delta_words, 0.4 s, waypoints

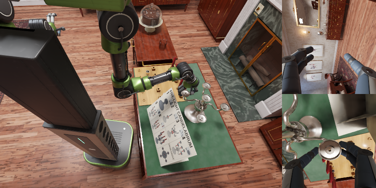R 322 812 518, 1 100 -1, -100 1 2, 49, tips 0 -33 145, 12 33 146, -12 34 147. L -559 585 926, -12 18 98, 2 98 -18, 80, tips 0 49 146, 12 -48 147, -12 -48 147. Base. Camera 1817, 2 85 53, 100 -2 0

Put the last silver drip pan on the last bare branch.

R down 5 close 14t500519495i500483496m500482496 L right 0 tipaway 0 open 1t500500500i500500500m500500500 B500500500
